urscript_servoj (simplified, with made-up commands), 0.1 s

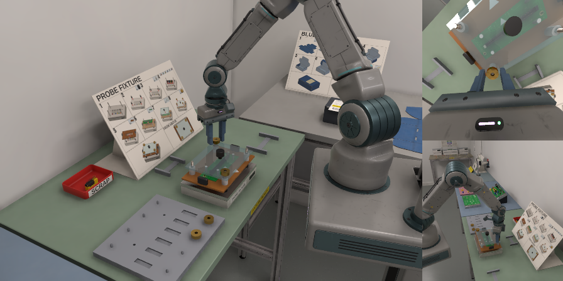R joints 49 38 35 115 -35 38 -129, 482 -164 112, -1 0 -100, 68 73 0, 34. Torso joints 611. Base. Camera 204 920 725, 23 -84 -48, -97 -26 0
servoj([0.8606, 0.6575, 0.6129, 2.0137, -0.6042, 0.6652, -2.2440])
rq_move(177)
set_torso([0.611])
set_base([0.000, 0.000, 0.0000])

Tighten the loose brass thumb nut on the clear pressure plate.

servoj([0.9231, 0.6844, 0.6950, 2.0189, -0.6877, 0.6860, -2.5256])
set_base([0.000, 0.000, 0.0002])
